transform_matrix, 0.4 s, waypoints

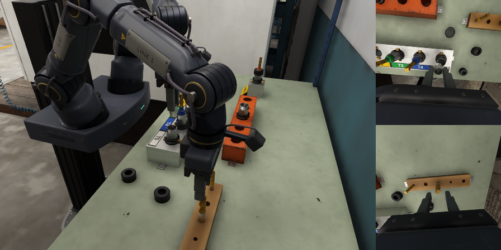R 559 -399 980, -1 0 -100, 1 -100 0, 35. L 405 -166 1033, 0 1 -100, 1 -100 -1, 24. Base. Camera 648 -771 1369, -26 81 -53, 95 32 1
right matrix: 1.000 0.007 -0.012 0.559 0.007 -1.000 0.004 -0.399 -0.012 -0.004 -1.000 0.980; gripper: 0.035
left matrix: 1.000 0.006 -0.005 0.405 0.006 -1.000 0.010 -0.166 -0.005 -0.010 -1.000 1.033; gripper: 0.024
base: 0.000 0.000 0.000

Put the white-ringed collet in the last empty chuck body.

right matrix: 1.000 0.012 -0.001 0.559 0.012 -1.000 0.004 -0.399 -0.001 -0.004 -1.000 0.976
left matrix: 1.000 0.010 -0.001 0.403 0.010 -1.000 0.004 -0.177 -0.001 -0.004 -1.000 1.007; gripper: 0.000
